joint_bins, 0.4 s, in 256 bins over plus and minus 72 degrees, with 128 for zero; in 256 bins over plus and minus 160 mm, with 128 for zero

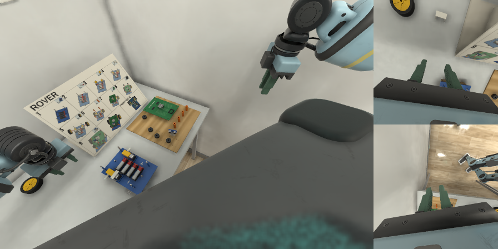R joints 69 85 -34 121 95 -105 -22, 354 -438 1067, 0 0 -100, -84 55 0, 19. L joints 80 47 -74 100 -121 86 86, 512 277 861, 16 10 -98, 56 -83 0, 45. Torso joints 464. Base. Camera 142 -34 1372, 52 -27 -81, -46 -89 0

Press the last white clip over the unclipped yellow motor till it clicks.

128 128 128 128 128 128 128 43 132 130 127 105 124 113 105 114 128 128 128 128
